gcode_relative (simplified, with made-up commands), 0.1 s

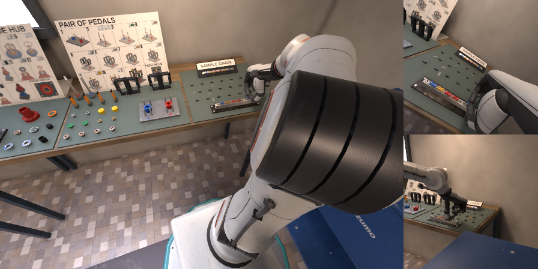R 486 -290 33, 5 4 -100, 99 -16 4, 0, tips 24 55 155, 26 77 157, 9 62 97, -14 59 85, -30 55 77. Base. Camera 11 109 510, 59 -21 -78, -36 -93 -1

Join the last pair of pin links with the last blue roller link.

G91 G1 X0.0 Y0.8 Z2.5
